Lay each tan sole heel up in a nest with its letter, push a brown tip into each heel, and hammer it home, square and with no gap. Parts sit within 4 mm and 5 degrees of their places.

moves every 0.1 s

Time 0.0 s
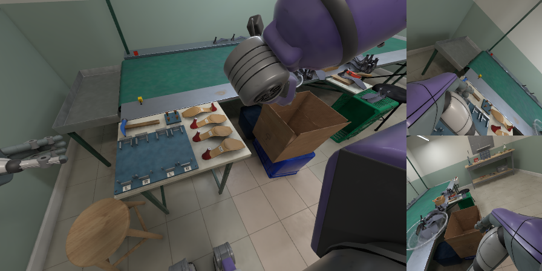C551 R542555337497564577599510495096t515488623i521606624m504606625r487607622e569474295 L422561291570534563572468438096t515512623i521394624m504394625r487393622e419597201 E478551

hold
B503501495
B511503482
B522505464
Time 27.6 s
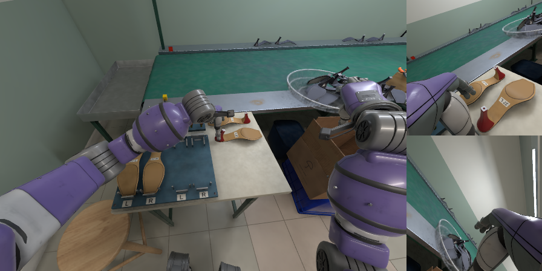C550 R604565333553571546508442581096t515488623i521606624m504606625r487607622e572597240 L518602348527596499487503401092t515507624i524400626m507400625r490460566e433577292 E510550

L533502511500482501500
L533506511500482500500
L531511510501484500500
L520518507501490500500
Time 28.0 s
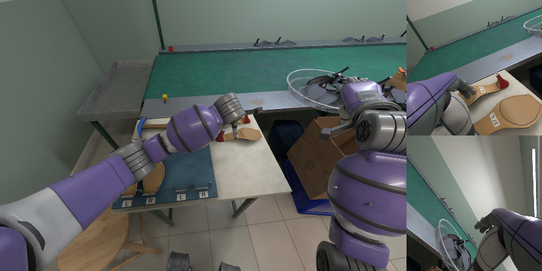C550 R604565333553571546508442581096t515488623i521606624m504606625r487607622e572597240 L532605352526596506512503401092t515507624i524400626m507400625r490460566e453578293 E510550

L509520503
L502515501500499500500
hold
hold
hold
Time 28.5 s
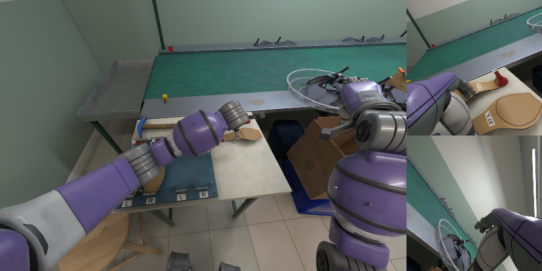C550 R604565333553571546508442581096t515488623i521606624m504606625r487607622e572597240 L533610353526596506514503401092t515507624i524400626m507400625r490460566e457579292 E510550

L502508500t500496500i500502499m500503500e500500501
L505516501t500490500i500508499m500509500
L506520502t500487500i500511500m500513500
L506521501t500487500i500513500m500512500
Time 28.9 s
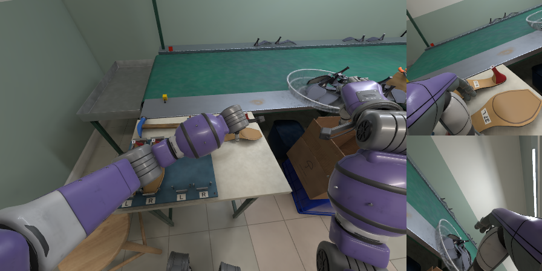C550 R604564333553571546508442581096t515488623i521606624m504606625r487607622e573597240 L535616353526596506513503401075t515498624i524408625m507408625r490460566e458580291 E510550

L505519501t500487500i500514500m500512500
L504515501t500487500i500512500m500512500
L502509501t500488500i500512500m500512500
Lt500490500i500507500m500511500
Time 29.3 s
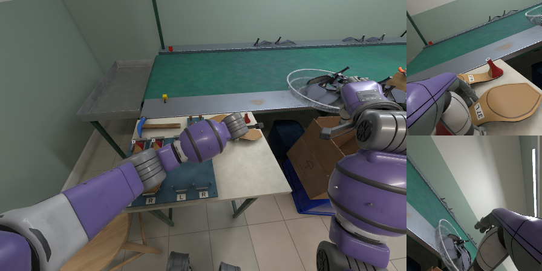C550 R604564333553571546508442581096t515488623i521606624m504606625r487607622e573597240 L536622354525597506513503401045t515483624i524423625m507423625r490460566e460581290 E510550

Lt500501500i499500500m500499500
Lt501496499i499501499m500499499r500500499
Lt501491498i499503499m499501498r500500497
Lt501490499m499503499
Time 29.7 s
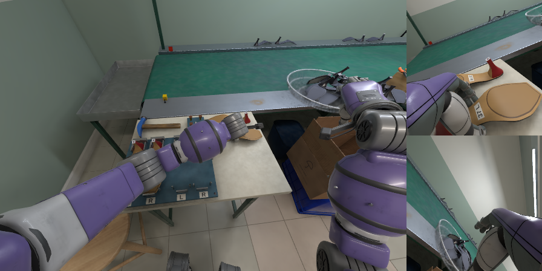C550 R604564333553571546508442581096t515488623i521606624m504606625r487607622e573597240 L536622354526596506513503401044t515482624i524423625m506424625r490460564e460581290 E510550

Lt500490499i500507500m500506499r500500497
Lr500500497
L500498500i500508499m500506499
L500488500t500489498i499507499r500500497
